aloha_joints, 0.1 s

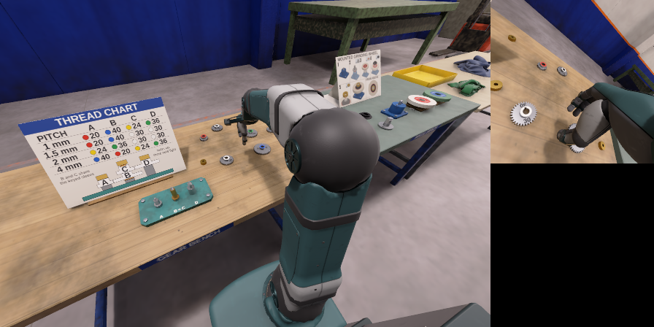R joints 10 6 106 31 1, 583 -80 1002, 0 1 -100, 98 -19 0, 40, tips 15 19 124, 21 74 125, 4 74 125. Torso joints 491. Base. Camera 16 142 1446, 66 -27 -70, -38 -93 0
[0.180, 0.106, 1.848, 0.546, 0.009, 0.41, 0.015, 0.019, 0.124, 0.021, 0.074, 0.125, 0.004, 0.074, 0.125, 0.491, 0.000, 0.000, 0.000]

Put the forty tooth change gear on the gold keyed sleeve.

[0.271, 0.179, 1.777, 0.535, -0.001, 0.42, 0.015, 0.019, 0.124, 0.021, 0.074, 0.125, 0.004, 0.074, 0.125, 0.491, 0.000, 0.000, 0.000]
